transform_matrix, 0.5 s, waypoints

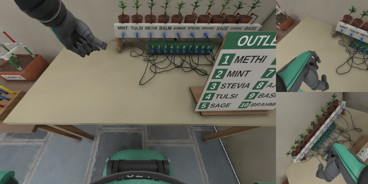R 543 -234 409, 36 81 -47, 53 -59 -62, 15, tips 18 26 106, 17 68 108, 6 44 74, -10 41 66, -22 39 60. L 469 118 227, 7 -64 -76, -65 -61 46, 27, tips 16 -17 107, 16 -76 107, 6 -43 74, -10 -40 66, -21 -39 60. Base. Head 0 43. Camera 171 0 410, 57 0 -82, 0 -100 0
right matrix: 0.771 0.526 0.359 0.543 0.024 -0.587 0.809 -0.234 0.636 -0.615 -0.465 0.409; gripper: 0.015; thumb: 0.018 0.026 0.106; index: 0.017 0.068 0.108; middle: 0.006 0.044 0.074; ring: -0.010 0.041 0.066; little: -0.022 0.039 0.060
left matrix: 0.758 -0.648 0.073 0.469 -0.460 -0.611 -0.644 0.118 0.462 0.455 -0.761 0.227; gripper: 0.027; thumb: 0.016 -0.017 0.107; index: 0.016 -0.076 0.107; middle: 0.006 -0.043 0.074; ring: -0.010 -0.040 0.066; little: -0.021 -0.039 0.060
base: 0.000 0.000 0.000
head: 0.001 0.750

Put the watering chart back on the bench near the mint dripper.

right matrix: 0.771 0.526 0.359 0.543 0.023 -0.587 0.809 -0.234 0.636 -0.616 -0.465 0.409; ring: -0.010 0.041 0.065; little: -0.021 0.039 0.060
left matrix: 0.758 -0.648 0.073 0.469 -0.461 -0.611 -0.644 0.117 0.462 0.455 -0.762 0.227; middle: 0.006 -0.043 0.075
base: -0.026 -0.124 0.001
